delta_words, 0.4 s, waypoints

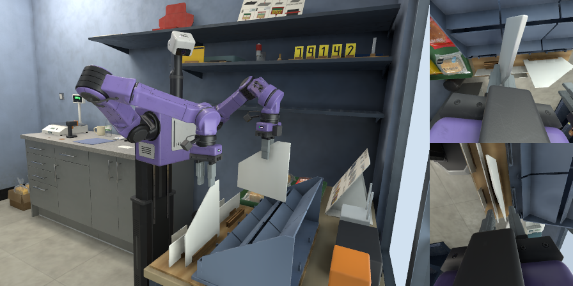R -19 274 829, 4 100 -2, 88 -4 -47, 29. L 198 207 950, 0 100 1, -70 1 -72, 8. Base. Camera 1359, 1 17 98, 100 -3 0

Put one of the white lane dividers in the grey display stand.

R right 0 L right 27 up 5 near 19 tipnear 1 ccw 15 close 8 B500500500
